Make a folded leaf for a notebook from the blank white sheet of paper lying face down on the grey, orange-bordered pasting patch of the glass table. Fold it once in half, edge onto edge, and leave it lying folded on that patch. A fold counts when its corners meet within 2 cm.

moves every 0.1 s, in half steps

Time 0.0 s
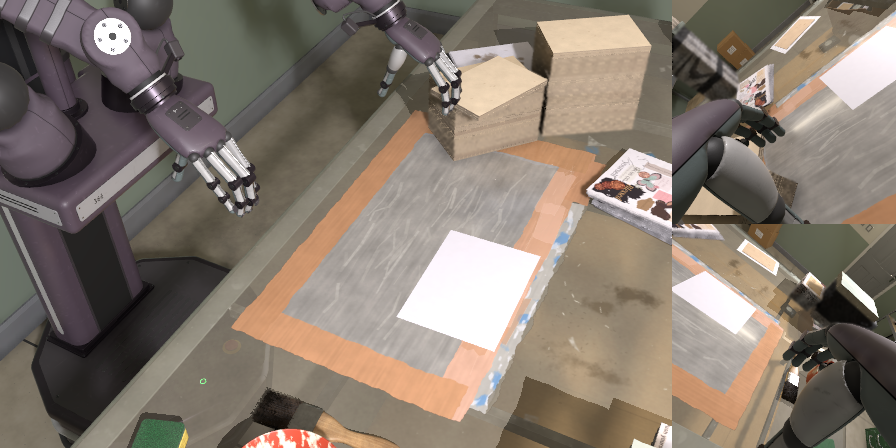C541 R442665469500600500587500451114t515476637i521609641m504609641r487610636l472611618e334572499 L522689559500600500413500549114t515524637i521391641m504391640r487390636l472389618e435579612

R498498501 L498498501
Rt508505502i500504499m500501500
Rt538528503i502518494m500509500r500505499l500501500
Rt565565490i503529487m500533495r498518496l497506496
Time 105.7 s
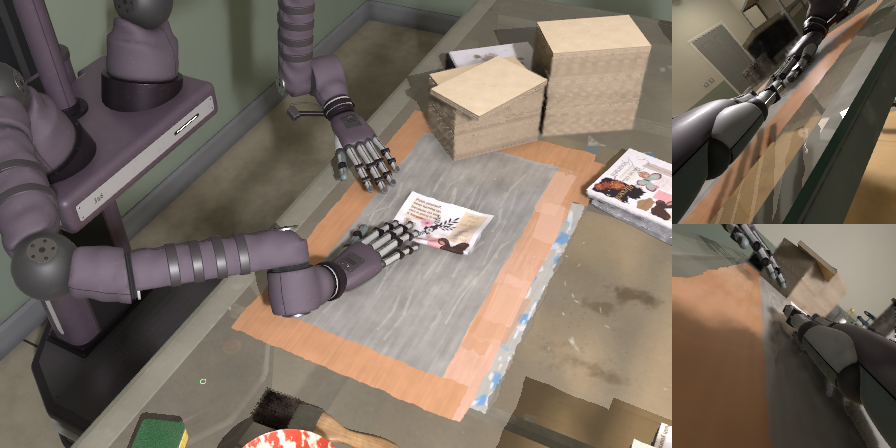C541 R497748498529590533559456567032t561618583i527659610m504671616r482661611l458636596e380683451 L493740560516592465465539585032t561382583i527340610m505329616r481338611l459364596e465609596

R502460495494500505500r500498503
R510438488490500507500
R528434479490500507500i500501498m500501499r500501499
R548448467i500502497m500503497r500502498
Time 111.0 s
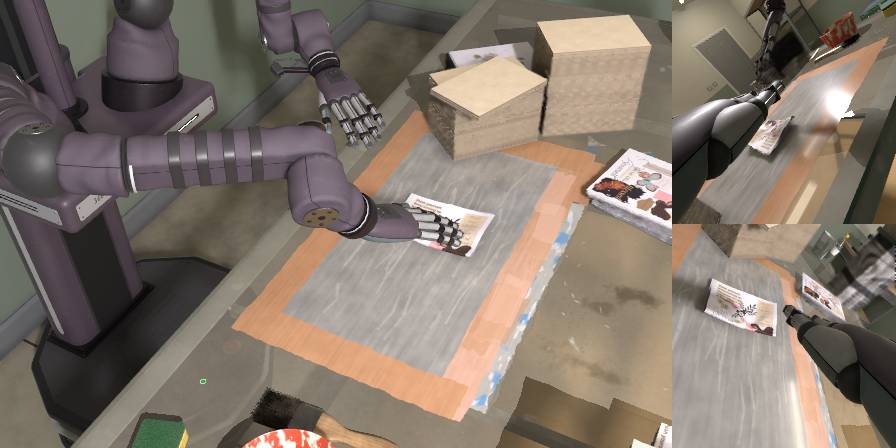C541 R504703462503600502582497557032t561618583i527659610m504670616r482661611l458636597e391638454 L487716564516592465465539585032t561382583i527340610m505329616r481338611l459364596e447587608

hold
hold
hold
hold
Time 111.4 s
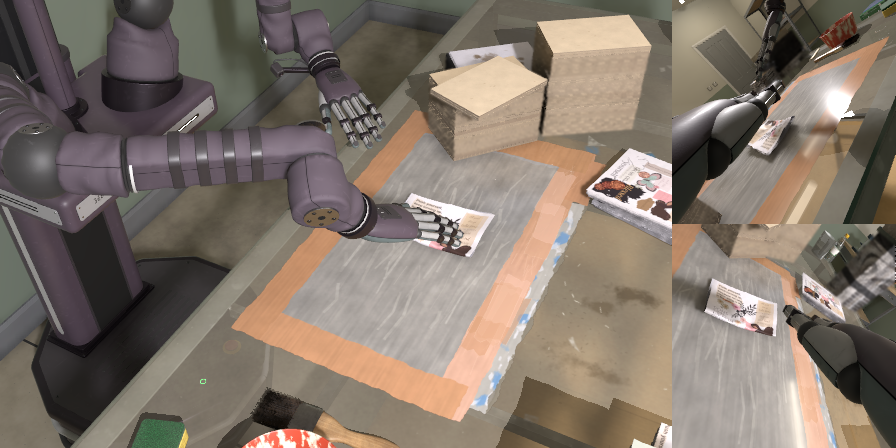C541 R504703462503600502582497557032t561618583i527659610m504670616r482661611l458636597e391638454 L487716564516592465465539585032t561382583i527340610m505329616r481338611l459364596e447587608

done
